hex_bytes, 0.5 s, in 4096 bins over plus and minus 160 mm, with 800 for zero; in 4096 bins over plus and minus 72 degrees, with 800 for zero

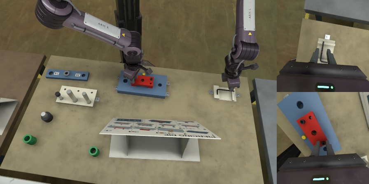R -28 826 511, 0 100 0, -51 -1 -86, 20. L 474 833 472, 34 94 -2, -6 0 -100, 26. Base. Camera 902, 0 89 47, 100 1 0

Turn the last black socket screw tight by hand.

7FE7FA7FB7FC80118DD048047FE804800800800C2D800800800
